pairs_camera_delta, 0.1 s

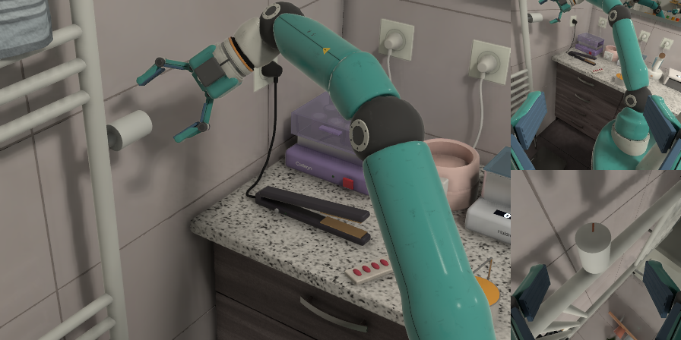R -151 -92 1292, -82 53 20, 55 84 1, 93. L -19 205 620, 19 -39 90, 97 -6 -23, 96. Camera 1776, 0 -87 -50

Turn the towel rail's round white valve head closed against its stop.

R: position x=-23 y=+14 z=+7 rotation rx=+0.4 ry=-0.3 rz=+0.5 grip=-35 | L: position x=+0 y=+0 z=+0
